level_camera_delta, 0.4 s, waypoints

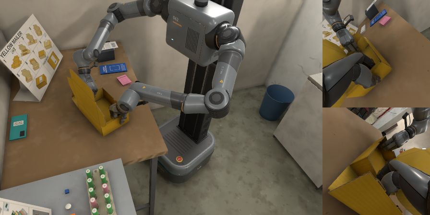R -340 906 906, -28 92 -26, 66 -1 -75, 0, tips 16 38 123, 24 51 125, 6 53 124, -13 42 57. L -156 902 762, -3 99 -14, 60 -10 -79, 5, tips 17 -41 123, 25 -64 123, 6 -62 122, -14 -44 56. Base. Camera 1743, 4 72 69, 100 -5 0

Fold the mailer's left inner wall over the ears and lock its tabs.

R499508500501500499500t505528487i499483492m500489493r500501500 L502515498502499498495t502487496i500500500m500500501r500501500 B500500500
